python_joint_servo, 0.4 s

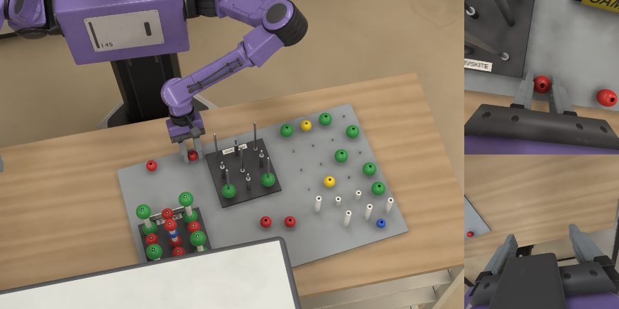R joints 155 -3 -23 77 42 -98 8, 528 -363 1089, 0 0 -100, 0 -100 0, 94. L joints 122 39 51 134 47 77 85, 427 136 827, 41 7 -91, 17 -99 0, 29. Torso joints 649. Base. Camera 1349 202 2542, -47 2 -88, 13 99 -4
right.servo_j([2.714, -0.051, -0.406, 1.338, 0.734, -1.714, 0.138])
right.gripper.move(0.094)
left.servo_j([2.127, 0.684, 0.887, 2.335, 0.829, 1.352, 1.480])
left.gripper.move(0.029)
torso.move(0.649)
base.move(0.000, 0.000, 0.000)

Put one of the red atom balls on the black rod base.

left.servo_j([2.285, 0.746, 0.982, 2.344, 1.032, 1.441, 1.305])
left.gripper.move(0.020)
